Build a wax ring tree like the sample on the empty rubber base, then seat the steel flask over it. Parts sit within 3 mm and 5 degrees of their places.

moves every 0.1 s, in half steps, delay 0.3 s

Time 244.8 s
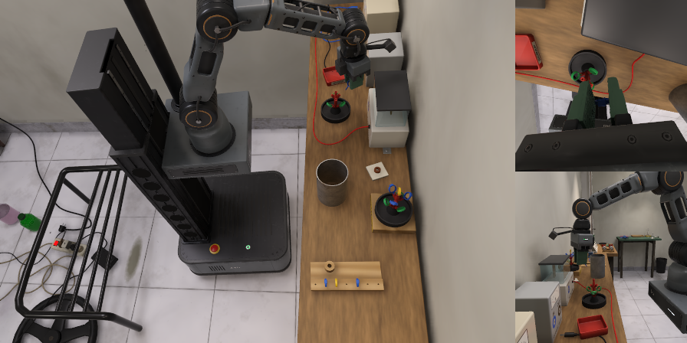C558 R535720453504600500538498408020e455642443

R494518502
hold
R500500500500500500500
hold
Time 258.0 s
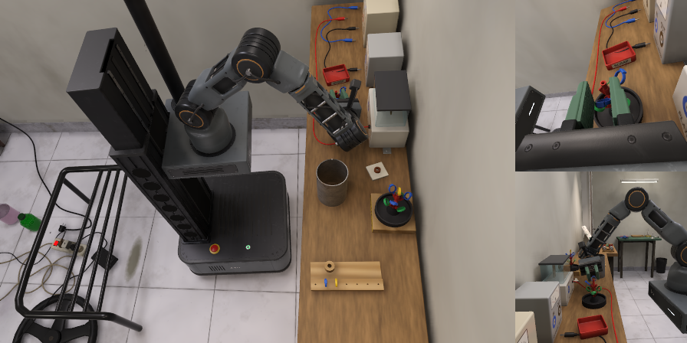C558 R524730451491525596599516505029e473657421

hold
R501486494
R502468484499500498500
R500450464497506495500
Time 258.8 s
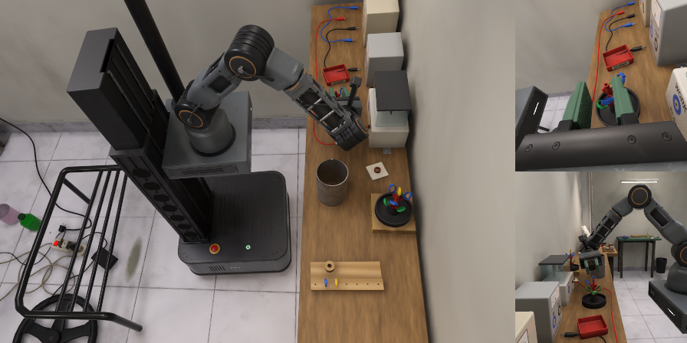C558 R524722446494527596599513502029e470654420

R482472372478548503500
R481482371476552507500
R479488367473554511500
R479496365474554515500
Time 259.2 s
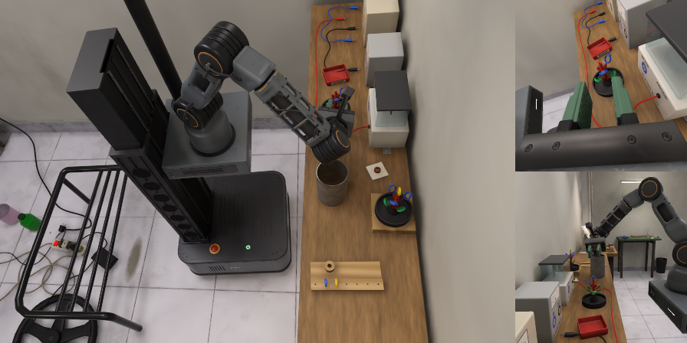C558 R521712422521537590596510474029e456646416

R478502363475554517500
R477510361478556517500
R475514362480556516500
R475522362481554518500
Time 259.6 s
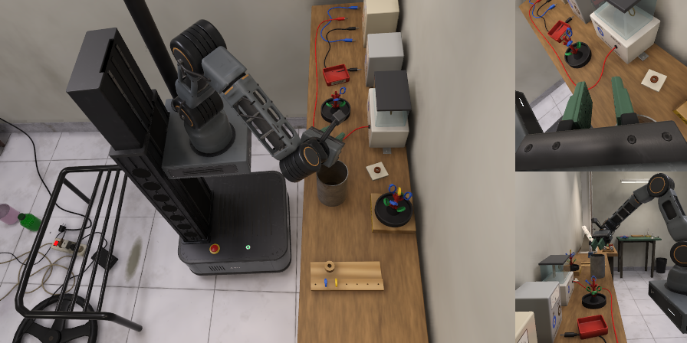C558 R516710391551557565574509434029e442641414

R475528362483552518500
R474534364487548516500
R473540366488546515500
R475546370489544512500
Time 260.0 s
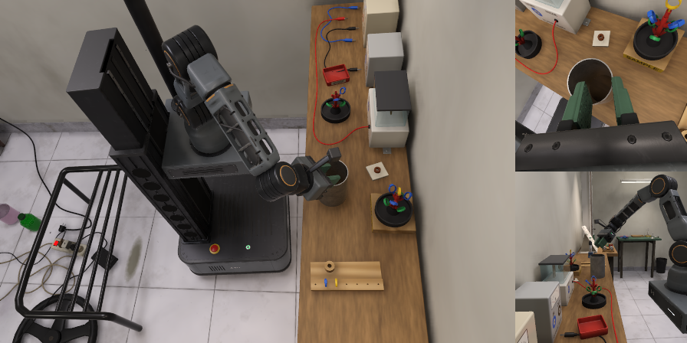C558 R511714362563570534543506410029e439642409

R478552373491540511500
R478560377493534507500
R480568384494528506500
R486570404496520505500
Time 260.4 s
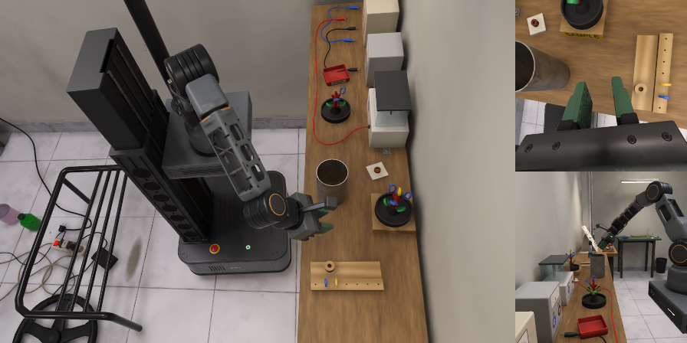C558 R505722335563577509512501401029e440647398

R493566428499514503500
R501554458
R505538482501502502500
R507520496
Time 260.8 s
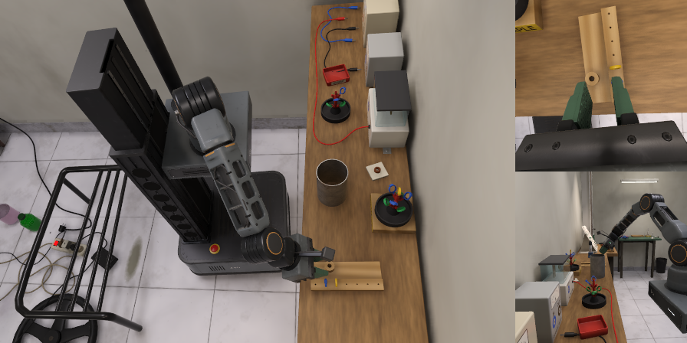C558 R502736314561579498497500400029e443659385

hold
hold
hold
R507510500
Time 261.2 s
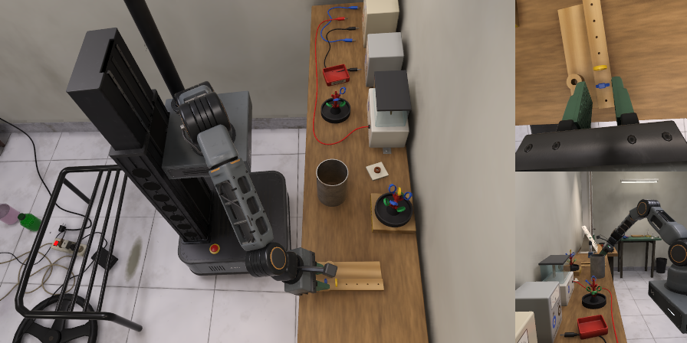C558 R503741312560580498496500400029e444662382

R514518500
R519524499
R519522499
R514518500
R509512499
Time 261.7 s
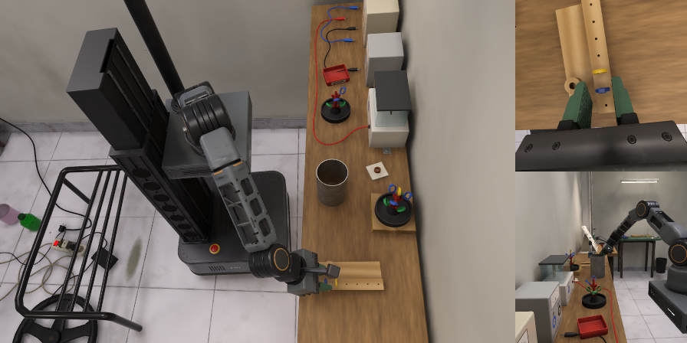C558 R505744312560580498496500400029e445664381

R504504499
hold
hold
hold
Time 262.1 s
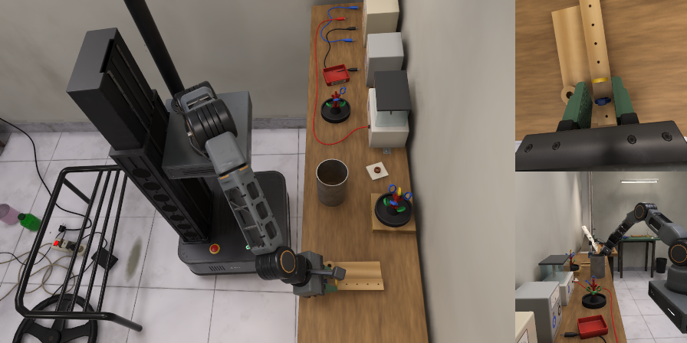C558 R507747312560580498496500400029e447666380

R500500500499500498491
hold
R500500500500500500500
hold
hold
